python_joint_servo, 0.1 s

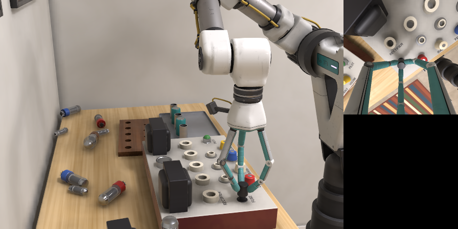R joints 132 -6 -115 97 -54 62 64, 355 193 104, 0 0 -100, -93 -37 0, 20, tips 0 -15 199, 15 8 199, -14 9 200. Torso joints 268. Base. Camera 599 983 570, -10 -93 -34, -99 11 -1
arm.servo_j([2.305, -0.110, -2.006, 1.696, -0.934, 1.082, 1.117])
arm.gripper.move(0.020)
arm.move_thumb(0.000, -0.015, 0.199)
arm.move_index(0.015, 0.008, 0.199)
arm.move_middle(-0.014, 0.009, 0.200)
torso.move(0.268)
base.move(0.000, 0.000, 0.000)

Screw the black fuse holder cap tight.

arm.servo_j([2.403, -0.143, -2.097, 1.716, -0.805, 0.990, 1.636])
arm.gripper.move(0.004)
arm.move_thumb(0.000, -0.009, 0.197)
arm.move_index(0.000, 0.004, 0.194)
arm.move_middle(-0.003, 0.001, 0.196)
